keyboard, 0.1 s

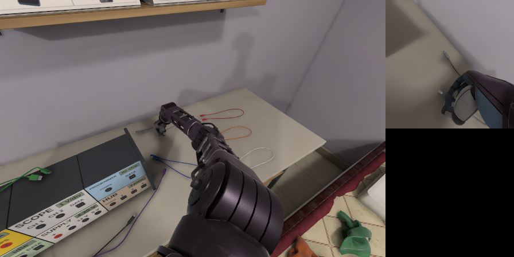R -169 612 572, 6 98 -17, -70 16 69, 0, tips 15 29 90, 16 46 91, 5 38 53, -8 35 47, -18 35 43. Base. Head -65 44. Camera 1438, 0 70 71, 100 0 0

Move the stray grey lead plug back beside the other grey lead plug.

> a18 f5 s3 k1 j3 x1
